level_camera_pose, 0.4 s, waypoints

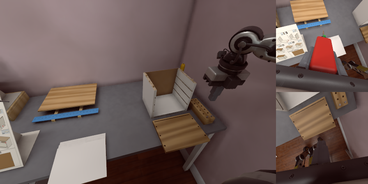R 285 297 339, 0 100 5, 100 0 4, 0. L -437 141 160, 15 83 54, 96 0 -27, 42. Base. Head -25 39. Camera 1354, 0 63 78, 100 0 0
R571574335500600505600500504000 L391535290515583554596500473042 B500500500 E500500

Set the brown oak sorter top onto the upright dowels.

L391535290515582555596500474032 B422508391 E499500
